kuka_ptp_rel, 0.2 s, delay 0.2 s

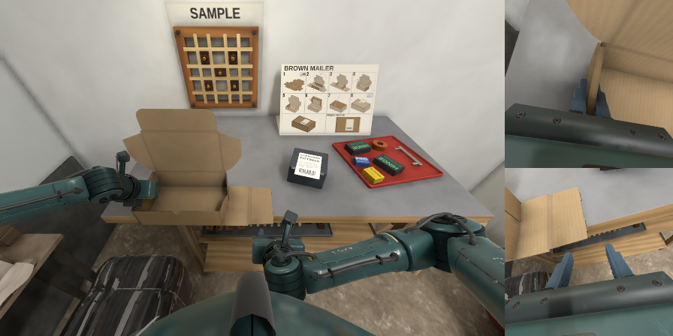R joints 54 26 -101 125 0 -99 102, 388 -57 859, 76 -2 -65, -3 -100 -1, 54. L joints 68 66 -90 109 41 -51 61, 521 314 878, 60 0 -80, -1 -100 0, 9. Torso joints 416. Base. Head 0 42. Camera 113 0 1350, 74 0 -67, 0 -100 0

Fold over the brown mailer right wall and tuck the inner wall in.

R: PTP_REL {A1 -0.08, A2 -0.08, A3 -0.15, A4 -0.56, A5 -0.13, A6 0.46, A7 0.17}
L: GRIP(0.0)
